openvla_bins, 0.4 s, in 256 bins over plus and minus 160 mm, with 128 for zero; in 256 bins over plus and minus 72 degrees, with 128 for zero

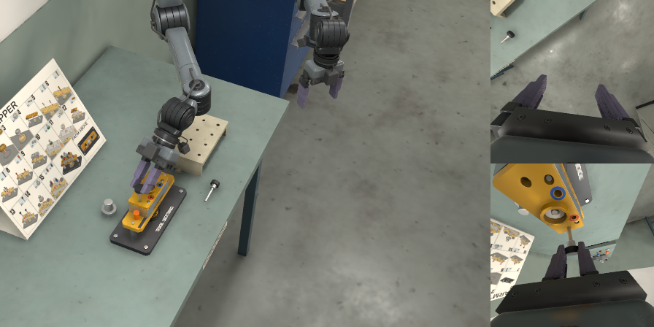R -267 58 1714, -47 88 7, 81 46 -36, 24. L 198 -181 1832, -8 69 72, 88 -29 38, 94. Base. Camera 1461, 8 -69 -72

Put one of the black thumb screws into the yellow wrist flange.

127 133 133 128 128 128 0 128 128 128 128 128 128 255 128 128 128
